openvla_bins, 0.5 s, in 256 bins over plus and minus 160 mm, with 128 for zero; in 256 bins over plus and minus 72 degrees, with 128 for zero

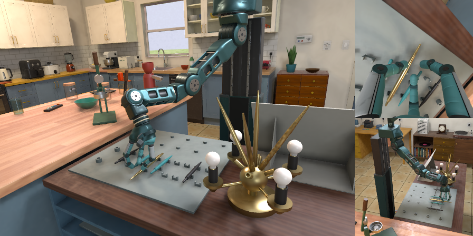R -146 173 854, -19 95 25, -87 -28 41, 31, tips 0 -23 152, 21 12 153, -21 12 152. Base. Camera 481, -6 -95 -31

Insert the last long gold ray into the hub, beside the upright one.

130 144 134 128 127 128 53 128 128 128 128 128 128 128 128 128 128 128 128
